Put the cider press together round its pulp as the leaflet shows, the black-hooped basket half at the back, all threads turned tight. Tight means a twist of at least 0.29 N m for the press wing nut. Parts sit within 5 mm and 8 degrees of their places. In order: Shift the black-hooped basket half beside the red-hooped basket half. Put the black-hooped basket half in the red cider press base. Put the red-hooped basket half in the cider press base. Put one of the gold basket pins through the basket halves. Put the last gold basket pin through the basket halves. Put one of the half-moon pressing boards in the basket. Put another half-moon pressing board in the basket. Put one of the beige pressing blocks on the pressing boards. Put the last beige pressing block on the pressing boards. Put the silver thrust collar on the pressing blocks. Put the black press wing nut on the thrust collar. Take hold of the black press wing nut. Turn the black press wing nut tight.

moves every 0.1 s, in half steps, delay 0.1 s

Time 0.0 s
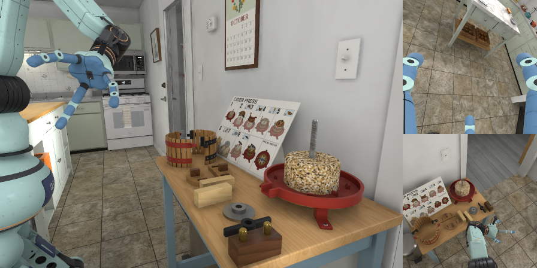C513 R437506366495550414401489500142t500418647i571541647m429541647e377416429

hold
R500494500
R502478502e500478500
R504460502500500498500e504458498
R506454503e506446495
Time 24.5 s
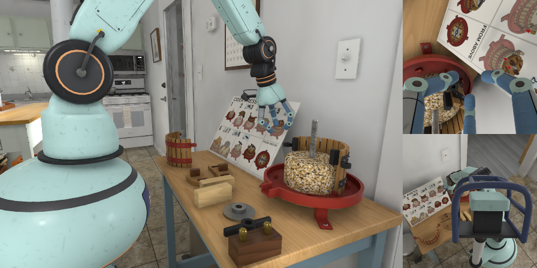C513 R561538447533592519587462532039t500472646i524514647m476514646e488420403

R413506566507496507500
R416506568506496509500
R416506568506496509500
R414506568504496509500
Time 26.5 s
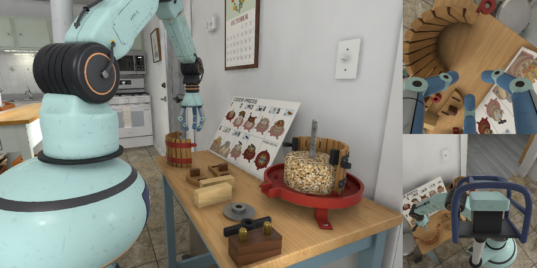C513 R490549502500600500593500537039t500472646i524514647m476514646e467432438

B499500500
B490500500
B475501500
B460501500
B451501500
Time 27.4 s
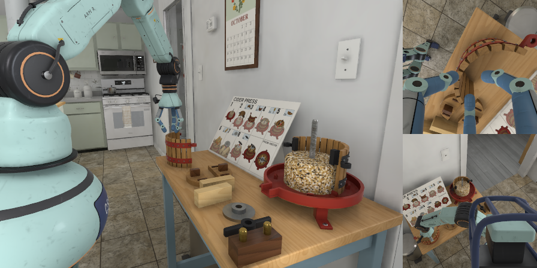C513 R466548493500600500593500537039t500472646i524514647m476514646e444432430

hold
hold
hold
hold
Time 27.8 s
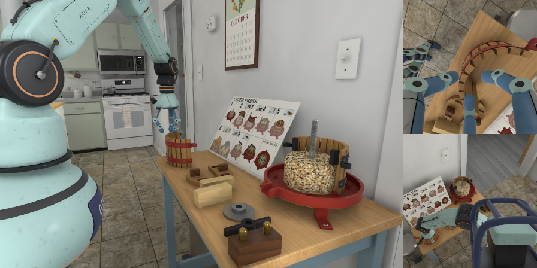C513 R466549493499600500593501537039t500472646i524514647m476514646e442432429

hold
hold
hold
hold
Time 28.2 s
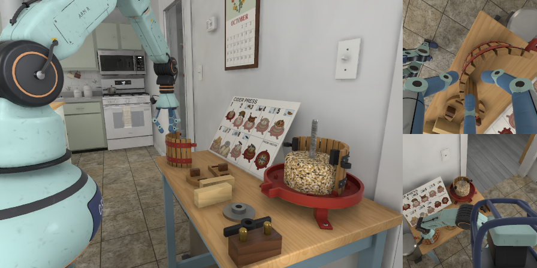C513 R465549493500600500593500537039t500472646i524514647m476514646e442432429

hold
R500508502
R501518504
R501530504
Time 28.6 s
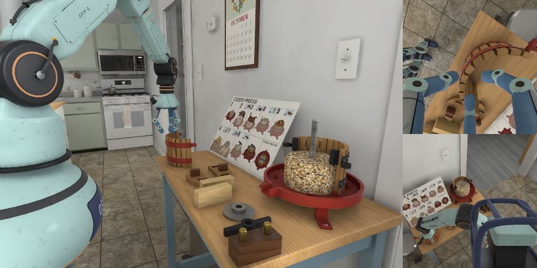C513 R465549493500600500593500537039t500472646i524514647m476514646e442432430

R500538502500500498500
R500540500
R500536500t500505500i495497500m505497500
R500526500t500511500i489494500m510494500
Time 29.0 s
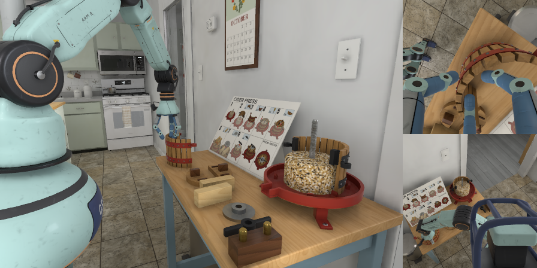C513 R465557494500600500593500537039t500472646i524514647m476514646e443436433

R500514500t500511500m510494500
Rt500504499i494497498m506497498
R500502500t500512493i484491490m516491490
Rt500521486i474485478m526485479
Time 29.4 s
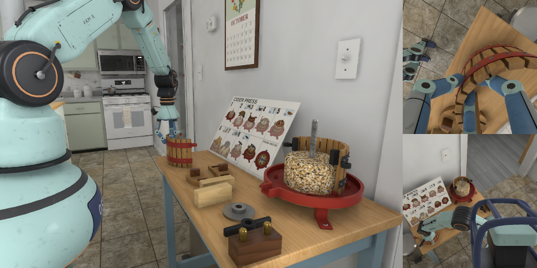C513 R465561494500600500593500537019t500482647i515509647m485508646e443438434

Rt500528481i469481471m531482472
Ri478484479m523484479
Rt500527483i475483477m525483477
hold
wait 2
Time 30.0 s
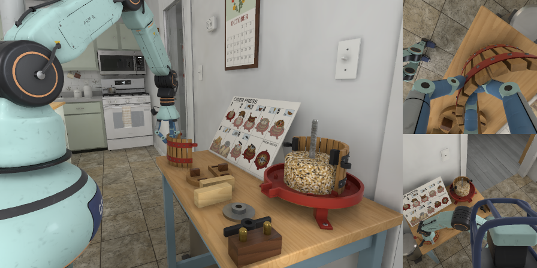C513 R465561494500600500593500537004t500485644i505506640m495506641e443438434

R500496500m525483476
R500490500
R500478500
R500464498
R501450496
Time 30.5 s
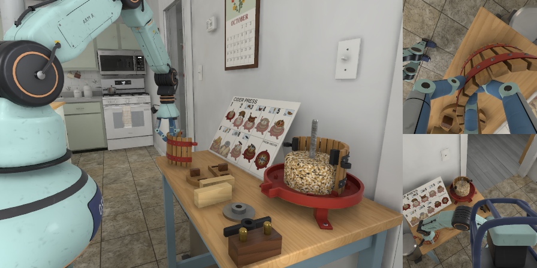C513 R465558494500600500593500537004t500485644i505506641m494506641e443437434

R504438489
R511442471
R517452454
R526462434502500498500
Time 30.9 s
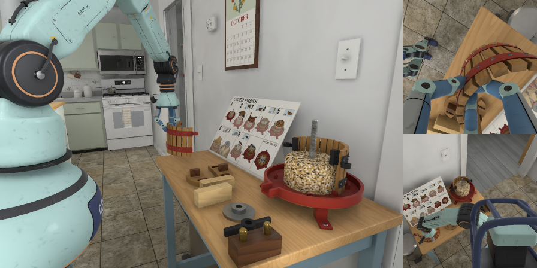C513 R467546489500600500593500537004t500485644i505506641m494506641e442430428

R529468419
R531472410
R534476412500500498500
R538478413
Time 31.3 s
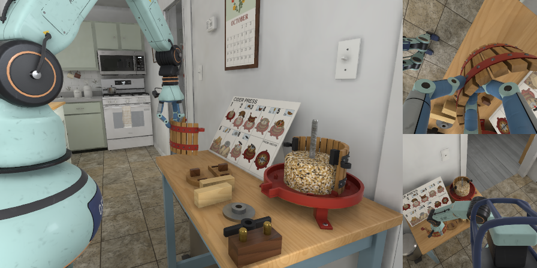C513 R473540472501600501593498537004t500486644i505506641m494506641e442421415

R542482414
R549488417
R554492420
R558496421500500498500
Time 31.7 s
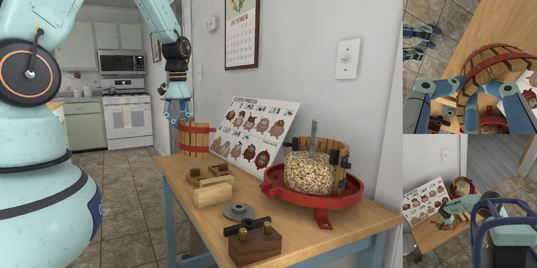C513 R483537453502600501593498537004t500486644i505506641m494506641e444415403

R560498421
R562498420
R560498421
R562498420
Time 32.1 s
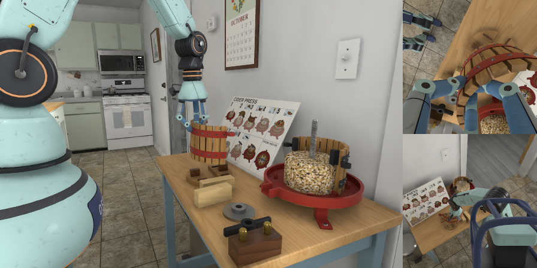C513 R496537436502600502593497537004t500486644i505506641m494506641e448413395

R560498423
R560498423
R561498425
R565498426
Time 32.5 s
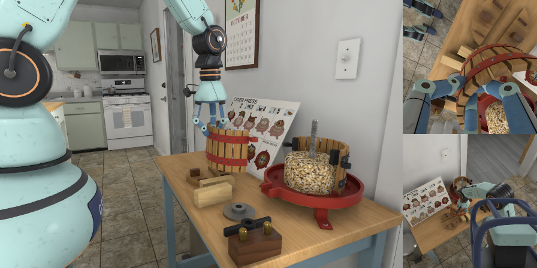C513 R509537419502600502593497537004t500486644i505506641m494506641e452413389

R568500430
R572502441
R577502448
R583502457
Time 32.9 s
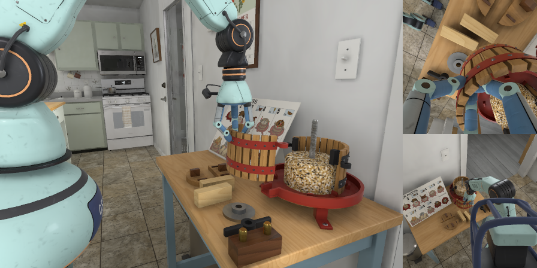C513 R524537405502600501593498537004t500486644i505506641m494506641e460416384

R583502467
R579504478
R574506492
R562504504
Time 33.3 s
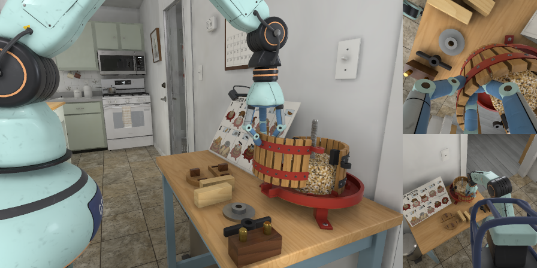C513 R541538398502600501593498537004t500486644i504506641m494506641e471423381

R551504512
R535502511
R520500508
R509498504
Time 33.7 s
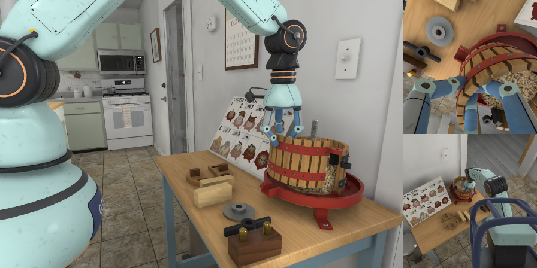C513 R551539400502600501593498537004t500486644i505506641m494506641e478430383

hold
hold
hold
R509500504502500498500
R518504509501500496500
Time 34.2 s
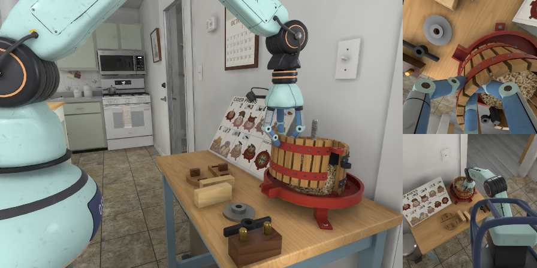C513 R552539400503600501593497537004t500486644i505506641m494506641e479431383

R527510513499500496500
R529516515499500496500
R523524512501500496500
R514530507501500496500
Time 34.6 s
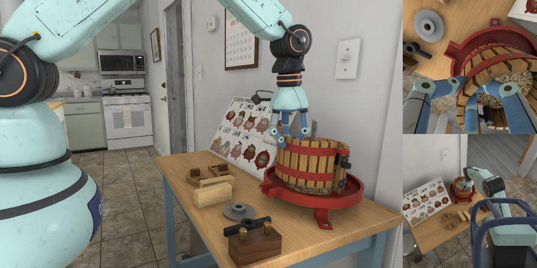C513 R557542403505600501593495537004t500486644i505506641m494506641e482435384

R507528503
R502522502
R500512500
R500502500
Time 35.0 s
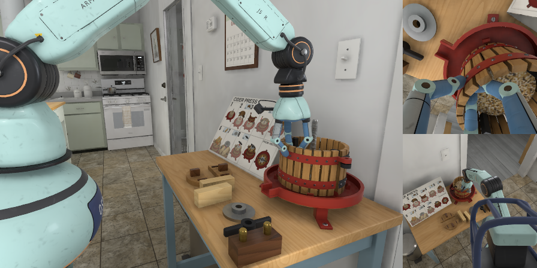C513 R559548404506600501593494537004t500486644i504506641m494506641e485438385

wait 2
R500500500500500500500t500514493i486490490m514490490
Rt500501500i499500500m501500500
Rt500498500i502501500m498501500
R500500500t500496500i503502500m497502500
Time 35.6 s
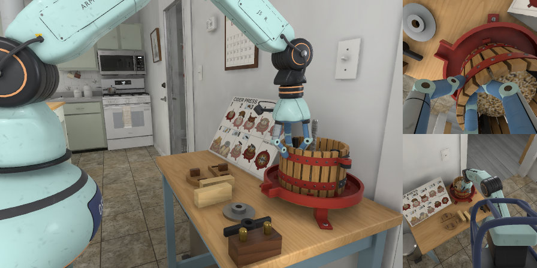C513 R559548404506600501593494537007t500484644i505507642m494507642e485438386

Ri503501499m497501499
Rm498501500
Rt500500499
hold
Rt500501500
hold
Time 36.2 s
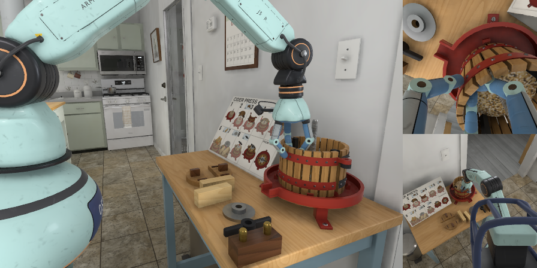C513 R559548404506600501593494537013t500482644i509509641m490509642e485438385

hold
R500492500
R500480500
R500464498
R495454493499502496500t500499500i503501501m497501501
R484458481504506489500t500498500i504502502m496501501
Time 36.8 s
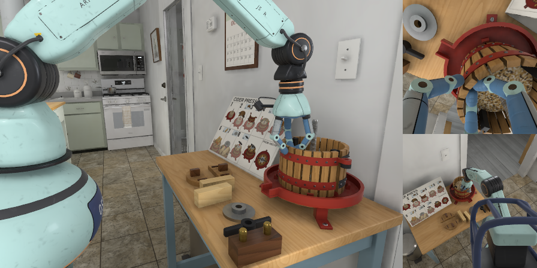C513 R559544404507600501593493537013t500482644i509509641m490509642e483436385

R471472465506510480500t500496502i507502504m493502503
R454496444510516467500t500496502i508502504m492502503
R439516427510520459500t500496502i508502503m493502503
R431526418507524472500t500497501m495502502
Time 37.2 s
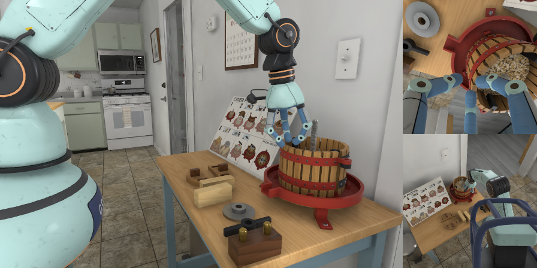C513 R554539397522597504593478529023t500478645i515511644m484510644e473425380

R433530418504526491500i504501502
R435534417503526505500i502501501m498501501
R435536417500526512500
R437534419499526515500i501500500
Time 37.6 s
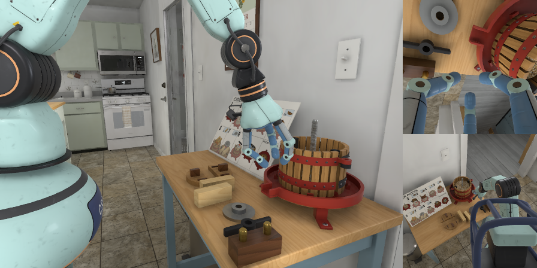C513 R540545379533594503594467511032t500476646i521512647m480512646e465418373

R437534417500526518500
R442536422502524530500
R450538432503520538500
R464540450503514534500
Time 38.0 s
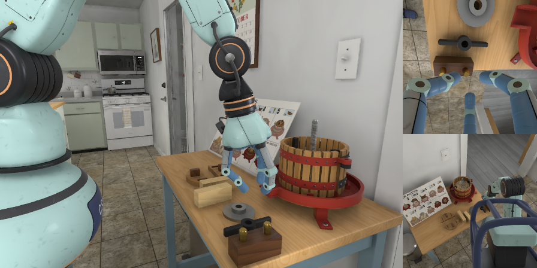C513 R526552361519598499598481492033t500475646i522512647m479512646e466418366

R475540466503510524500
R489530484500504512500
R497520495
hold
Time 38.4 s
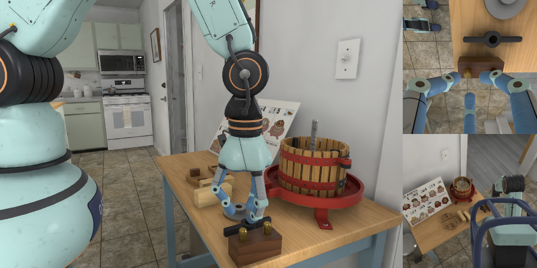C513 R519560353501600501599499485033t500475646i522512647m479512646e473424361

R500502500
R500500500
hold
R500502500500500502500
R499508496
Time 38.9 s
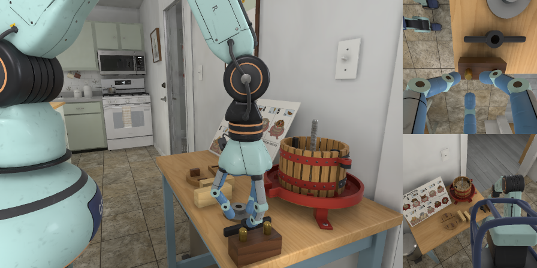C513 R519562353501600500599499485033t500475646i522512647m479512646e474425361

R501518494
R501530496
R500538498t500505500i495497500m504498500
R500532498i491495500
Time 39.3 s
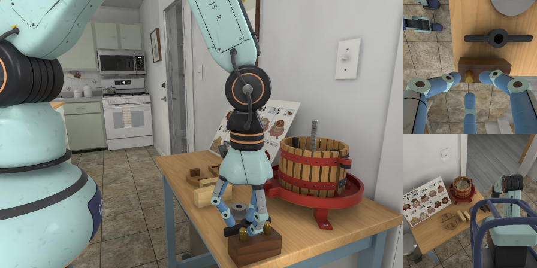C513 R519567352500600500599500485033t500476646i522512647m479512646e477428360

R500520498t500505500i496498500m504497500
R500508500t500505500i495497500m504497500
Rt500505500m504497500
Rt500501500i499499500m501500500
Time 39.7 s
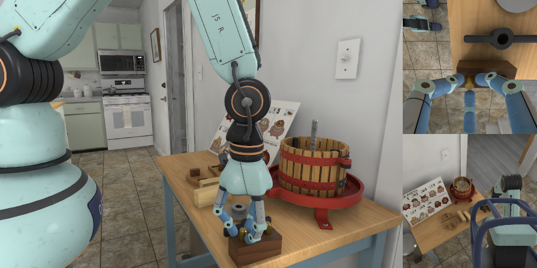C513 R519570352500600500599500485020t500482647i515509647m484509647e480431359

Rt500504499i494497498m505497498
Rt500507497i490494495m509495496
Rt500511495i486492492m513492493
Rt500508496i490494494m510494495
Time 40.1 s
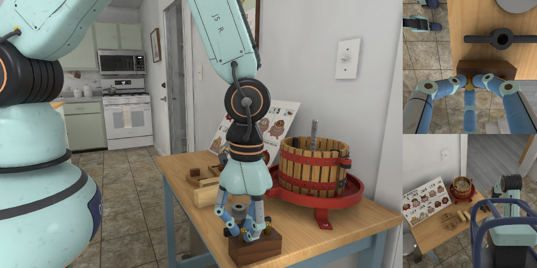C513 R519570352500600500599500485012t500486646i511507646m488507645e480431359

hold
hold
R500496500i490494495m510495495
R500492500
R500482500
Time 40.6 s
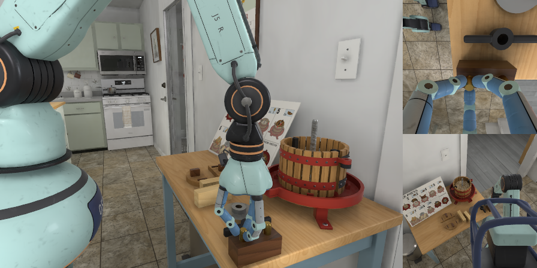C513 R519570352500600500599500485011t500486646i511507645m488507645e480430360

R500470500
R502454500
R504444501
R516440507t500508496i490493494m511494494
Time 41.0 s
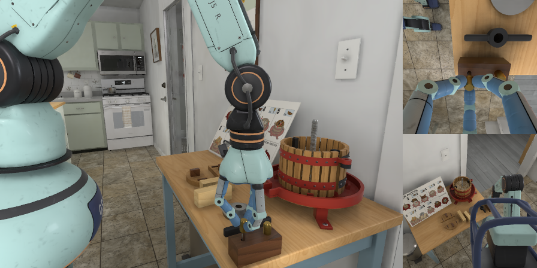C513 R519564352500600500599500485011t500486646i511507646m488507645e476426360

R529440515
R549446523t500509496i489492493
R567450530
R580454535
